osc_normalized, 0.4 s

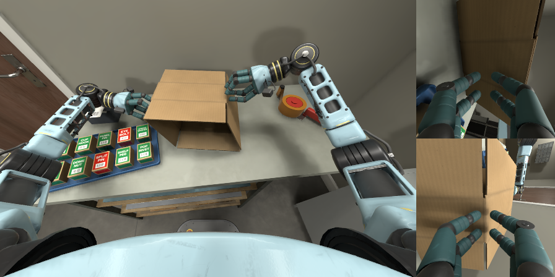R 545 -78 177, 4 86 -51, 3 51 86, 14, tips 18 -15 131, 19 15 131, -19 14 131, -19 -15 131. L 536 218 103, -5 -97 -25, -2 -25 97, 17, tips 19 17 132, 19 -16 131, -19 -16 131, -19 16 131. Base. Head 0 55. Camera 126 1 489, 57 0 -82, 0 -100 0

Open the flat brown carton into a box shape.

[-0.014, -0.268, -0.050, 0.612, -0.042, -0.009, 0.75, 0.000, 0.000, 0.000, 0.000, 0.000, 0.000, 0.000, 0.000, 0.000, 0.000, 0.000, 0.000, 0.080, -0.174, -0.006, 0.000, 0.000, 0.000, 0.74, 0.000, 0.000, 0.000, 0.000, 0.007, 0.001, 0.000, 0.000, 0.000, 0.000, 0.000, 0.000, 0.000, 0.000, 0.000, 0.000, 0.000]
